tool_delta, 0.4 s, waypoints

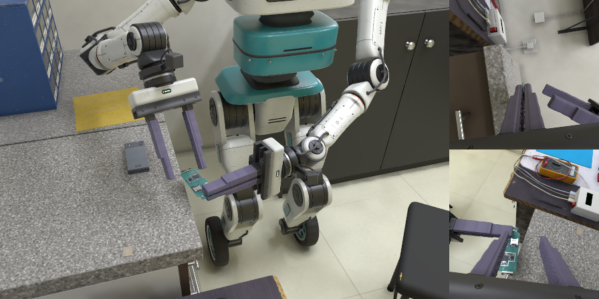R -79 491 610, 27 82 -50, -88 0 -47, 56. L -33 545 601, -86 0 -50, 0 -100 0, 3. Camera 581, 0 59 81, 100 1 0

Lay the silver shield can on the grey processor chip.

R533616524485500521500 L500500500500500500497
